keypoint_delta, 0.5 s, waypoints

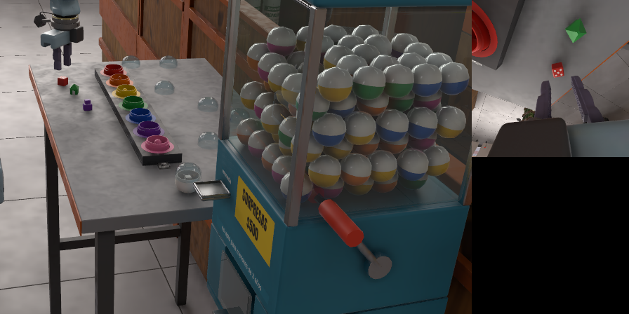R -378 644 1826, 0 100 -1, -38 -1 -92, 30. Base. Camera 703, 3 43 90, 100 -8 0

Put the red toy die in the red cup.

R498529497499499500499499500 B500500500
